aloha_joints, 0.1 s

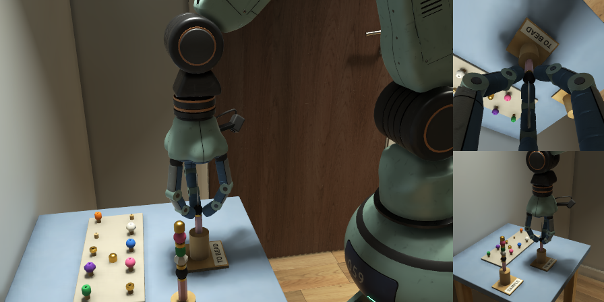R joints 7 1 124 2 44 -94, 344 -43 97, 0 0 -100, 7 100 0, 14, tips 0 -14 146, 13 8 146, -13 7 146. Torso joints 165. Camera 515 535 434, -33 -87 -38, -93 36 0
[0.121, 0.017, 2.158, 0.028, 0.770, -1.639, 0.10, 0.000, -0.014, 0.146, 0.013, 0.008, 0.146, -0.013, 0.007, 0.146, 0.165]

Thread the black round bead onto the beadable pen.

[0.121, 0.017, 2.159, 0.028, 0.769, -1.639, 0.17, 0.000, -0.020, 0.146, 0.018, 0.011, 0.146, -0.017, 0.010, 0.146, 0.165]
